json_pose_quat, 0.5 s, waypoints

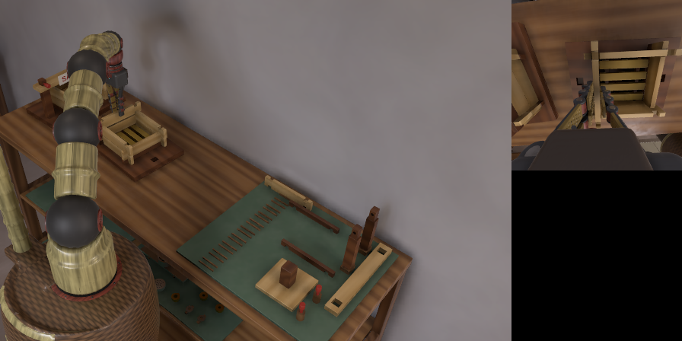R 609 567 933, 0 0 -100, -7 -100 0, 11. Base. Camera -428 -868 2161, 60 45 -66, 64 -77 5
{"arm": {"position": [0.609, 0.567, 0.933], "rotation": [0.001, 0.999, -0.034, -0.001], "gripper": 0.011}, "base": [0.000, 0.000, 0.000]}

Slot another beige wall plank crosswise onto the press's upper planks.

{"arm": {"position": [0.609, 0.567, 0.927], "rotation": [0.000, 0.999, -0.034, 0.000], "gripper": 0.024}}
